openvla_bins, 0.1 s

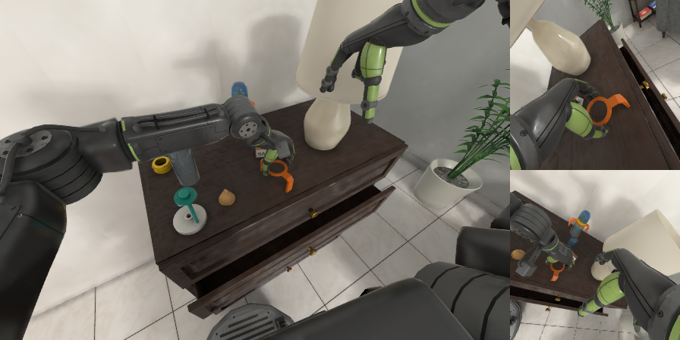R 163 -128 343, 0 69 73, -30 -69 65, 96, tips 15 -12 123, 23 106 124, 6 106 125, -10 40 66, -21 39 60. L 63 -11 553, 0 68 74, -77 47 -43, 61, tips 15 -8 124, 24 -84 126, 7 -83 126, -10 -40 65, -21 -39 59. Base. Camera 456, 0 -68 -73

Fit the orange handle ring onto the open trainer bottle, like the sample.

128 128 128 128 128 128 255 128 128 128 128 128 128 128 128 128 128 128 128 128 128 128 128 128 128 128 128 128 157 128 127 128 128 127 128 128 129 128 128 128 128 128 128 128 128 128 128
